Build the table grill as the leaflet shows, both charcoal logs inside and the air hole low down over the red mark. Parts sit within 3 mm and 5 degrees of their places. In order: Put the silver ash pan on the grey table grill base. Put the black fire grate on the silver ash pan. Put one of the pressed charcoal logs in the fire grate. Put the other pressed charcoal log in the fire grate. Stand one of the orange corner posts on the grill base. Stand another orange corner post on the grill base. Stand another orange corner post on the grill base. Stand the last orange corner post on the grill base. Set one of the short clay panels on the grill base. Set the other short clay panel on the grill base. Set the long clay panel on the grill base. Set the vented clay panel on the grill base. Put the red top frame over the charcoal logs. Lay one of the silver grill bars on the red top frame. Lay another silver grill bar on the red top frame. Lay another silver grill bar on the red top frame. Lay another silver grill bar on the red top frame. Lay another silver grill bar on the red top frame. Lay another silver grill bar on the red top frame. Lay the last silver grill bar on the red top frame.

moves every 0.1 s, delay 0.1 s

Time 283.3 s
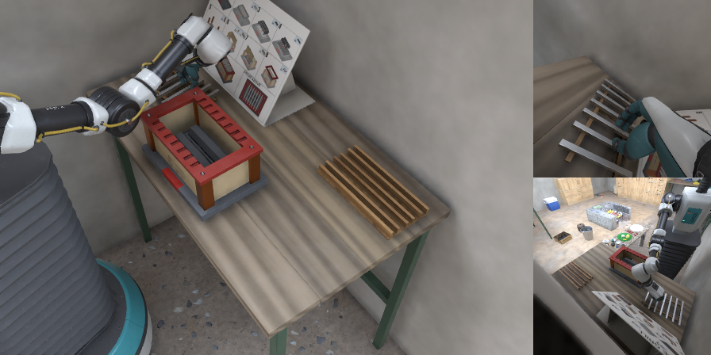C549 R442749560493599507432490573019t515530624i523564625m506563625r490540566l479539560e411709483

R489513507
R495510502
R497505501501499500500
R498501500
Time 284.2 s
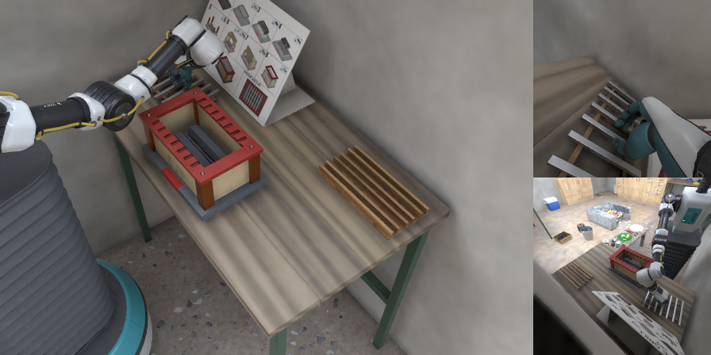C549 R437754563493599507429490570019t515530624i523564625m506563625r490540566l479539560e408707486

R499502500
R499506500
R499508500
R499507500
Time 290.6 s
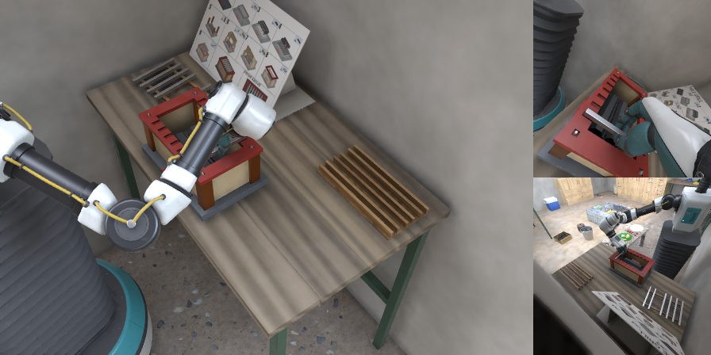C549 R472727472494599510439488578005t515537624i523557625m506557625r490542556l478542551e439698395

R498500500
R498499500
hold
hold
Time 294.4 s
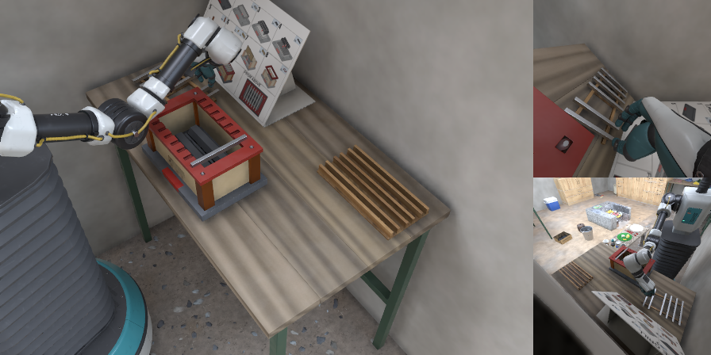C549 R456743553505599515433492574019t515530624i524564626m506563625r490540566l479539559e416712476

R470523511490495503500
R479519505493497502500
R488513502496499501500
R494506500498499501500
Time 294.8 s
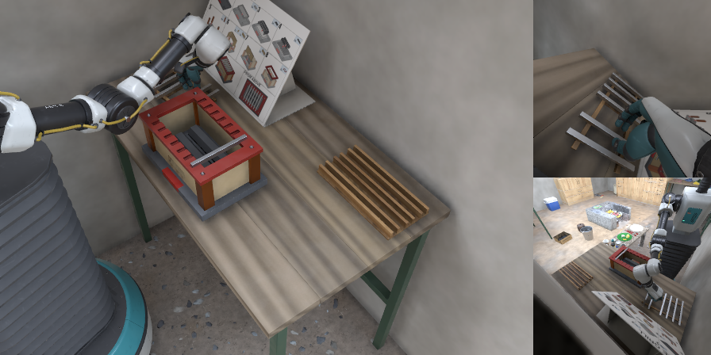C549 R445753557501600502429499571019t515530624i524564626m506563625r490540566l479539559e410708484

R497502500
R498500500
hold
hold
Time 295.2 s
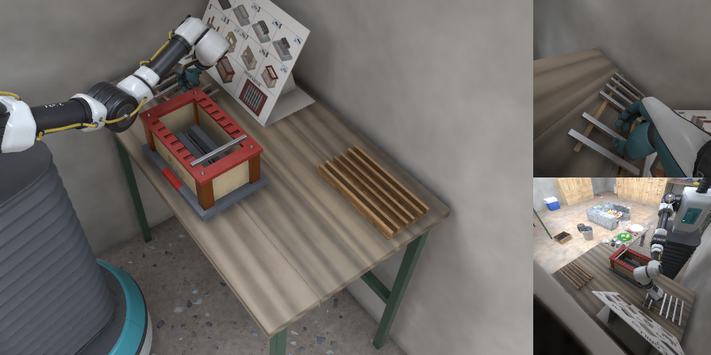C549 R444754557500600501429500570019t515530624i524564626m506563625r490540566l479539559e409707485

R498498499
hold
R498499500499500500500
hold
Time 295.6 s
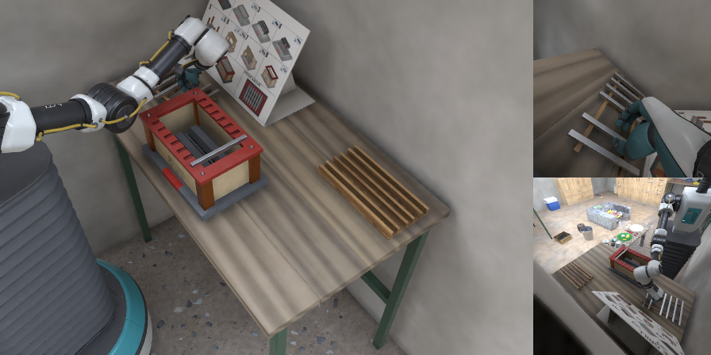C549 R444754557500600501429500570019t515530624i524564626m506563625r490540566l479539559e409708485

hold
hold
R499499500
R498502500
R498505500
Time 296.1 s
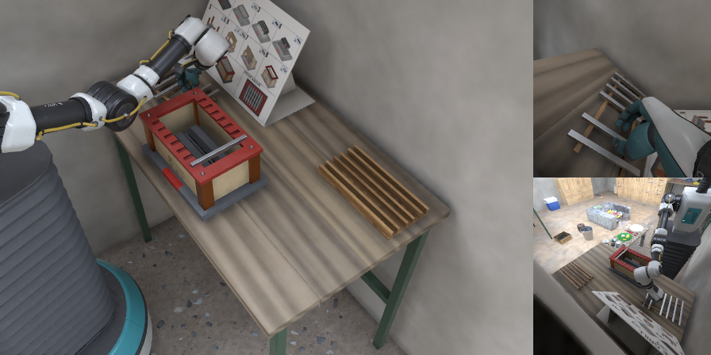C549 R444755557500600500429500570019t515530624i524564626m506563625r490540566l479539559e409707486

R498508500
R499507499
R499505499
R499504499
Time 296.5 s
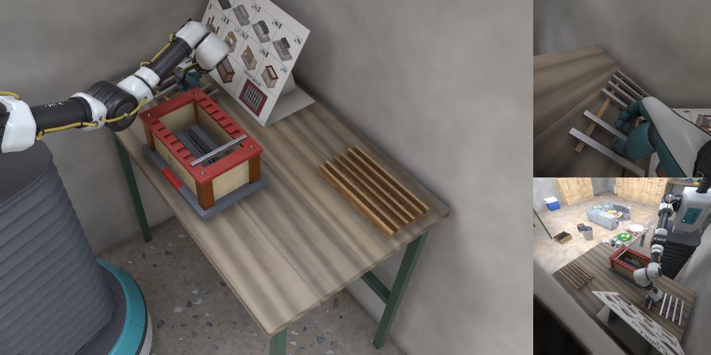C549 R444758557500600500429500570019t515530624i524564626m506563625r490540566l479539559e409707486

R498503500
hold
R498499500
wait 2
Rt500504500i500494500m500496500
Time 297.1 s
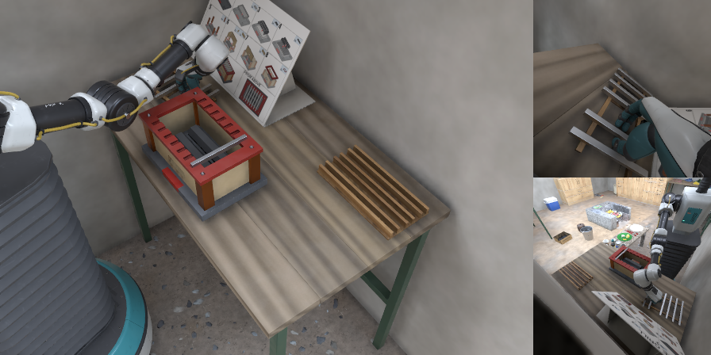C549 R444760557500600500429500570019t515530624i524564626m506563625r490540566l479539559e409707486

hold
Rt500504500i500494499m500496500
Rt500504500i500494499m500495500
Rt500504500i500494500
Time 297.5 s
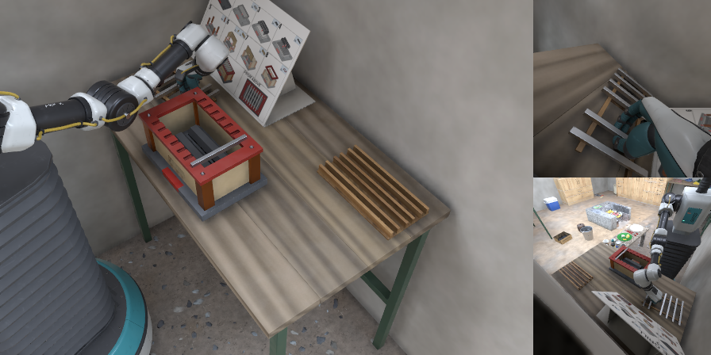C549 R444760557500600500429500570010t515534624i524558625m506559625r490540566l479539559e409707486

Rt500504500i500501500m500495500
Rt500503499i499498499m500499499
Rt501511496i498495497m500496497r500501499l500500499
Rt502518493i498490496m500493495r500500497l501500497
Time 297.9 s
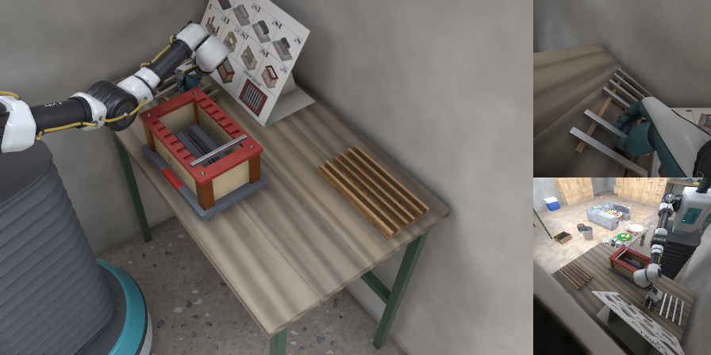C549 R444760557500600500429500570007t515535625i524557625m506557626r490540565l479539559e409707486

Rt502519493i498489496m500491496
R499493499r500500497
R499483499r500500497l501501498
R502471497502501500500l501500498
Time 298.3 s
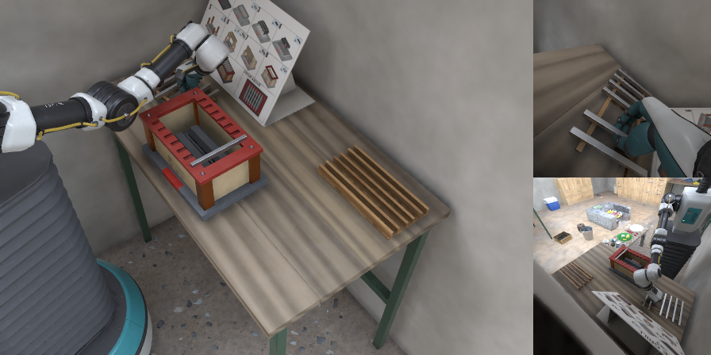C549 R444759557500600500429500570005t515536624i524556625m507556625r490540562l479539556e409707485

R506459494503502501500r500500497l500500498
R510454488504503503500i498491496l500500498
R513450484506504504500
R515451477508504505500r500501498l500501498
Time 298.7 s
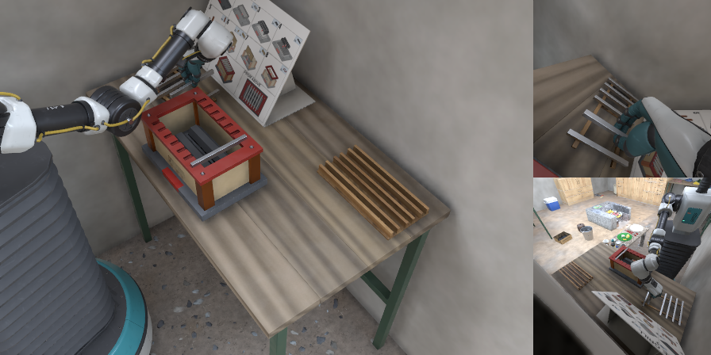C549 R447742554497600505431495572005t515536624i523556625m507556625r490540559l479540554e412708483

R515452471509503505500
R514458464508503504500
R512463458507503504500r500501499l500501499
R510471454506502503500
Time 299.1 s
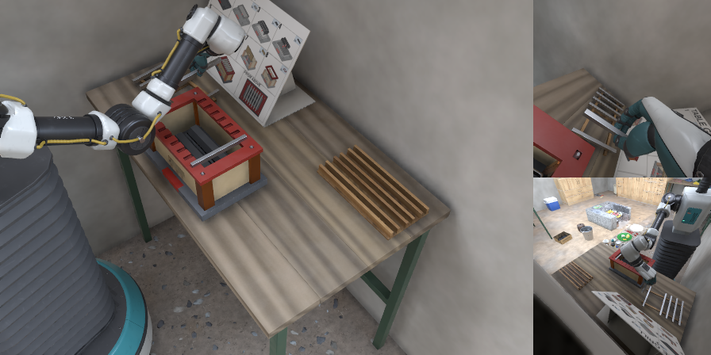C549 R454724542492598517436482574005t515536624i523556625m507556625r490541558l479541552e421712472

R508478450504500502500
R506485447r499501499l500501499
R505491446499500501500
R504497446496501500500
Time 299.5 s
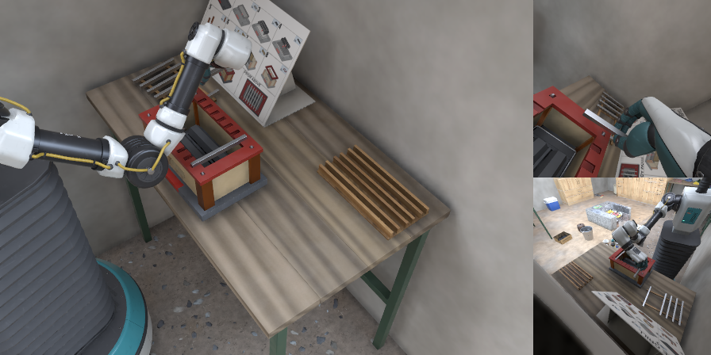C549 R458716520490597522436477574005t515536624i523556625m507556625r490542557l478542551e431716450

R505502446494501499500
R507505447493501498500
R509508447491501497500
R511509451491501496500
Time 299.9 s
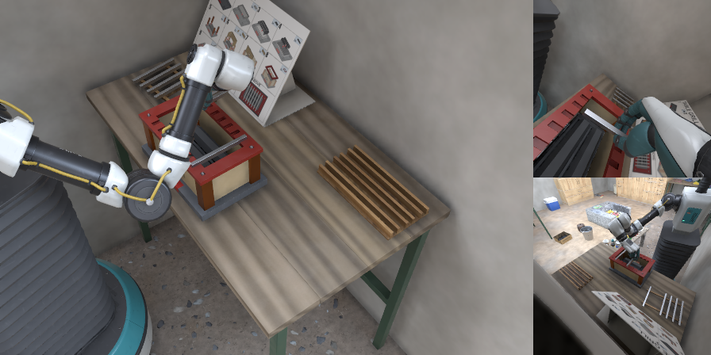C549 R461718498493599514437485576005t515536624i523556625m507556625r490542556l478542551e437713425

R511508457491501496500
R510508466493501496500
R507508478495501497500
R504506488497501498500
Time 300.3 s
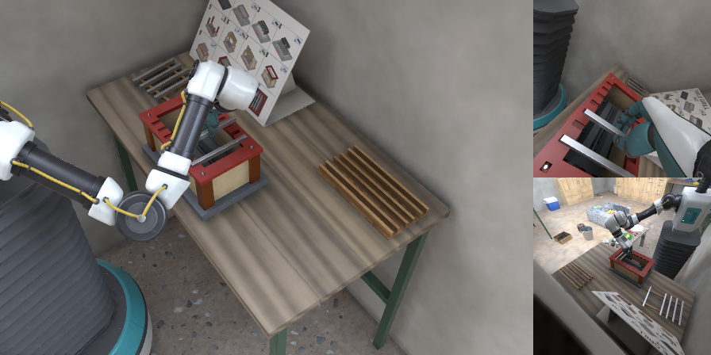C549 R466722480499600503438497578005t515536624i523556625m507556625r490542556l478542551e439706407

R502503494498501499500
R500500497
R499499499
hold
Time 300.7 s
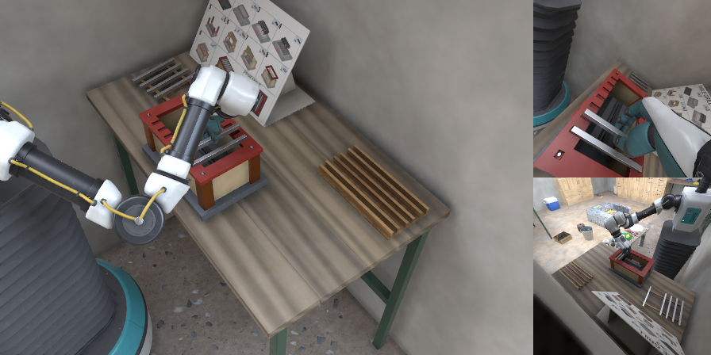C549 R468724478500600500439500579005t515536624i523556625m507556625r490542556l478542551e439705403

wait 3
R498499500501500499500i499492497m499491496r500501499
R498500500502501499500
R498501500503502499500
R498501500503502498500
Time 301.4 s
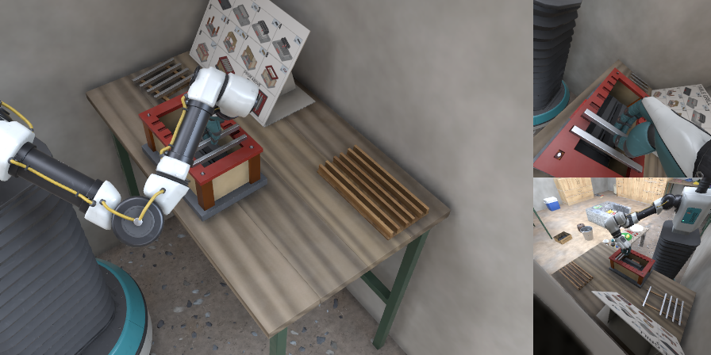C549 R468725478501600502439499579005t515536624i524556625m507556625r490543556l478542551e439704402

R498501500
R499501500
R499502500
R499503500
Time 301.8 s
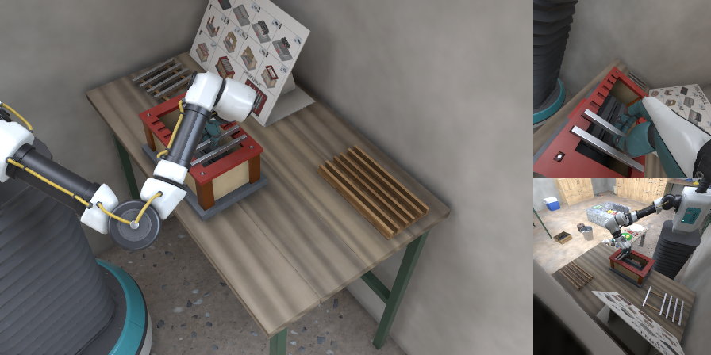C549 R468726478502600504440498580005t516536624i524556625m507556625r490543555l478542551e438703399

R498502500
R498502500
hold
R499499500
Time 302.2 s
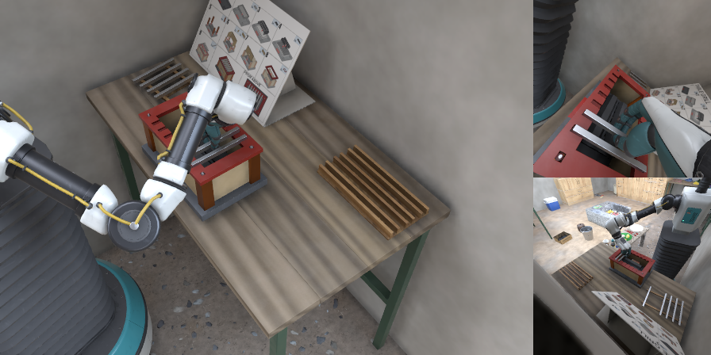C549 R468728478502600504441498580005t515536624i524556625m507556625r490543555l478542551e438704398

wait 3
R498498500t501510497i499496499m499495498
Rt501500500i500499500m500499500
Rt500498500i500502500m500502500
Rt500496500i500504500m500504500
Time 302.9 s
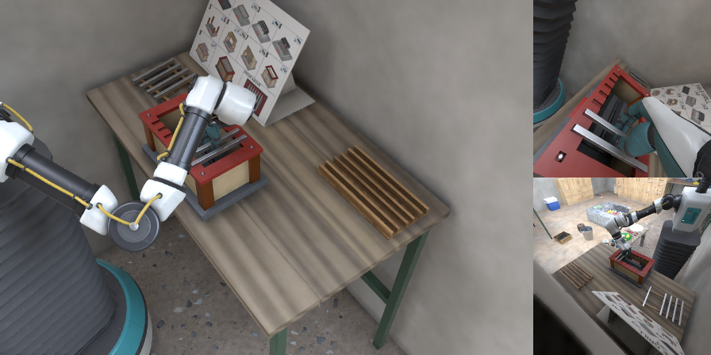C549 R467728478502600504440498580006t516535624i524556625m506556626r490543555l478542551e438704398

hold
hold
Rt499500500i500502500m500502500r500499502l500499501
Rt500501500
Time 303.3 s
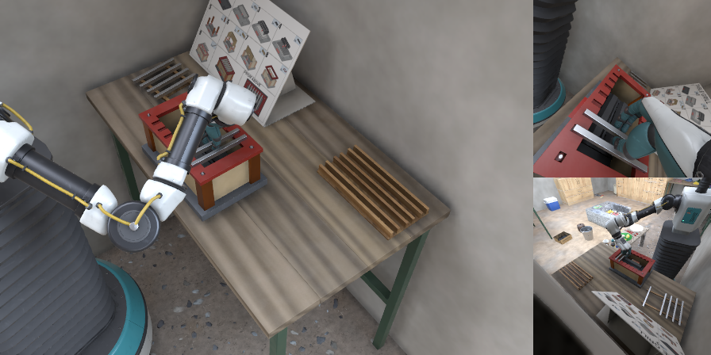C549 R467728478502600504441498580013t515532624i524560625m506560626r490543556l478542551e438704398

hold
Rr500500502l501497503
Rt500499500r500499506l501498505
Rt500499500l501499504
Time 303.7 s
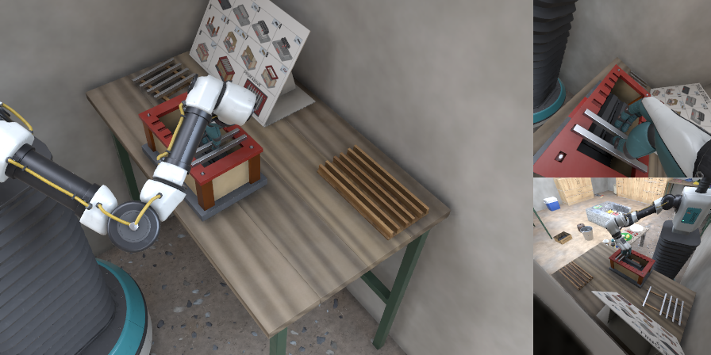C549 R467728478502600504441498580014t515533624i524561625m506561626r490542558l478540553e438704398

Rl501500502
R499494501t500498500i499503500m500502500r500500502l500500502
R498486503501499499500r500500502l500500502
R496481513504498497500r500500502
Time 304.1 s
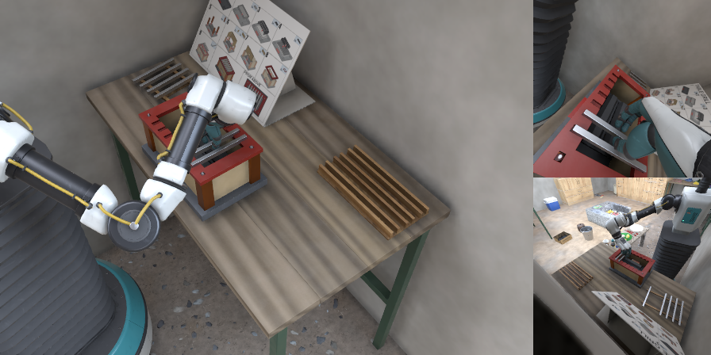C549 R468727478502600505440498580016t515531624i524562625m506562626r490541563l478539557e438704399

R494483528509496493500l501500502
R495486541512496492500r500499501
R499487547514498492500r500499501
R504488550514500493500
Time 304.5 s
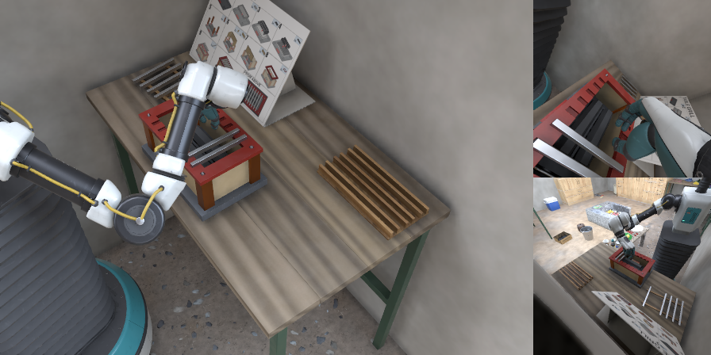C549 R466721492511598518436493577018t515530624i523564625m506563626r490540565l479539559e438708407

R507490549513501495500
R507493549511502497500
R506495550510503498500
R504499551508503500500
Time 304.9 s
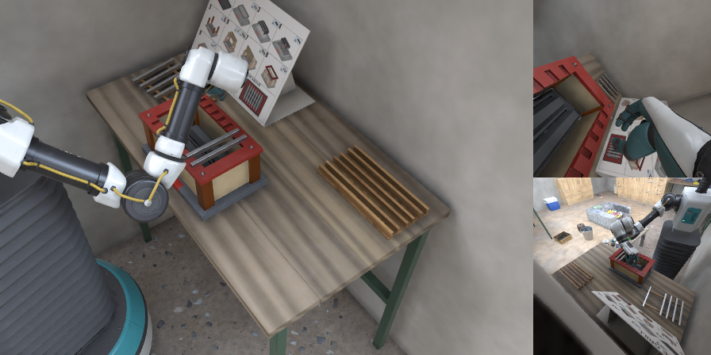C549 R470718513517592535437483576019t515530624i523564625m506563626r490540566l479539559e434717428

R501504551505503502500
R497509551503502503500
R492512550501501503500
R487515547499500504500
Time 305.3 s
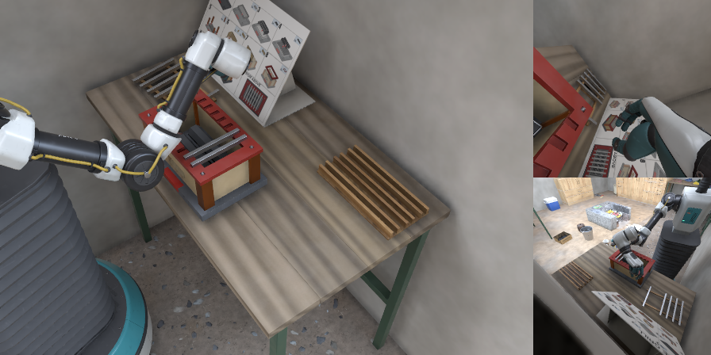C549 R470720536514590541440475576019t515530624i523564625m506563626r490540566l479539559e428719451

R482518544497500504500
R477521541495498504500
R473522538493497504500
R469523534492496505500
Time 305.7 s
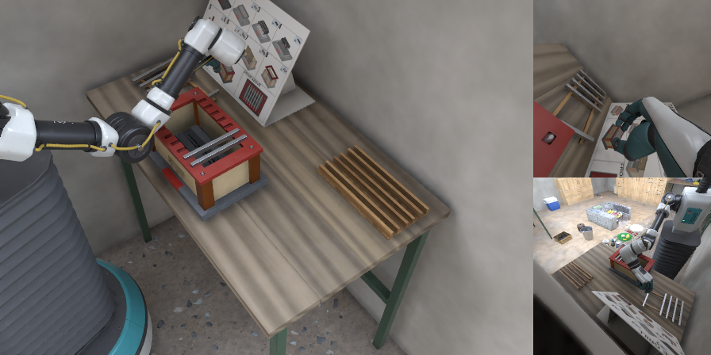C549 R461729554507593535440476576019t515530624i523564625m506563626r490540566l479539559e420715469

R465524531491495504500
R463526526491494504500
R461526522490493504500
R462526516490493503500
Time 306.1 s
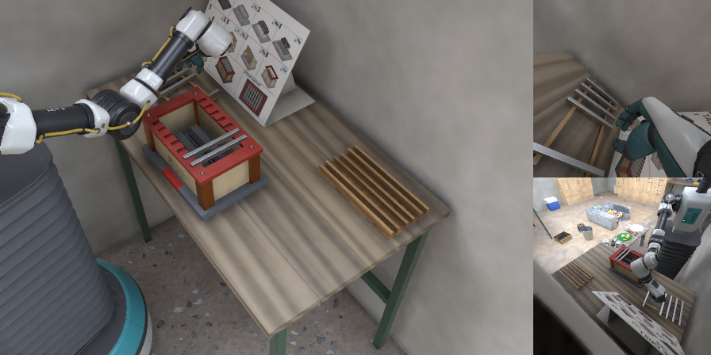C549 R447741566499597523436482574019t515530624i523564625m506563626r490540566l479539559e412710482

R464523511491494503500
R472521505492495502500
R481516502494497502500
R489511501497499501500
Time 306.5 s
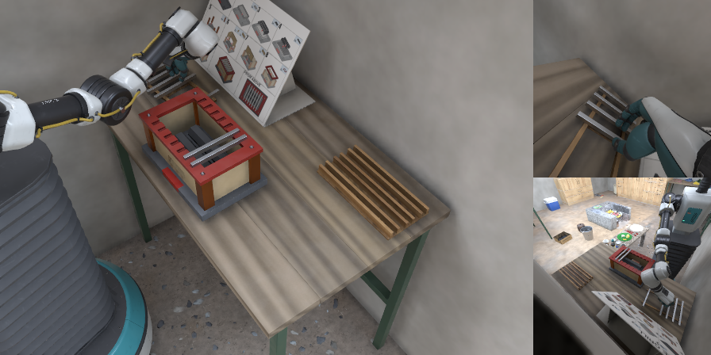C549 R433751569494599510430489570019t515530624i523564625m506563626r490540566l479539559e406705489

R493506500499499500500
R496502499
R498500499
R498499500
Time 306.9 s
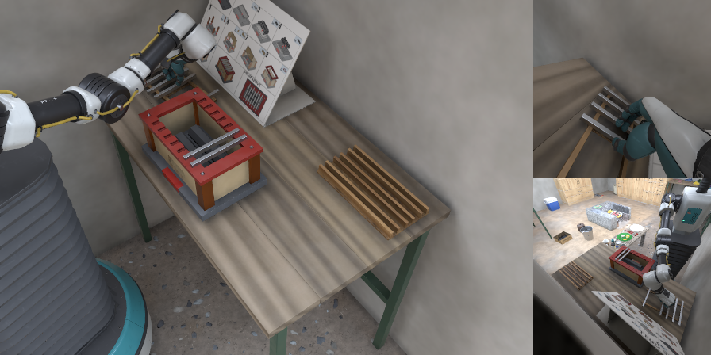C549 R431754569493599508429490570019t515530624i523564625m506563626r490540566l479539559e404705490

hold
hold
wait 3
R499498498
hold
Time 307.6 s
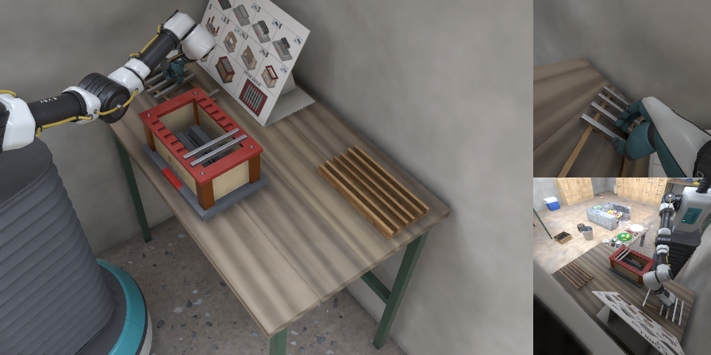C549 R431754570493599508429490570019t515530624i523564625m506563626r490540566l479539559e404705490

hold
hold
R499501500
R499503500
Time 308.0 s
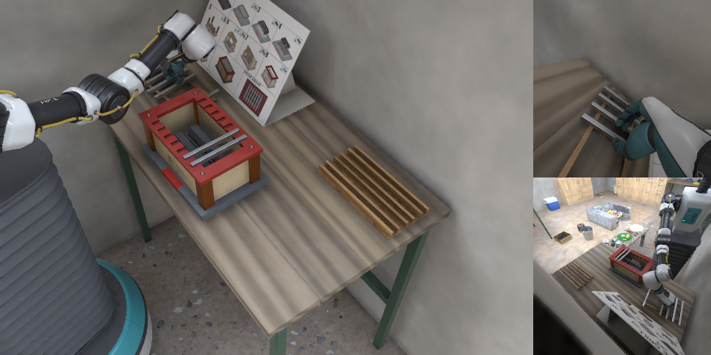C549 R431754569493599508429490570019t515530624i523564625m506563626r490540566l479539559e404705490

R499505500
R499507499
R499507499
R498506499
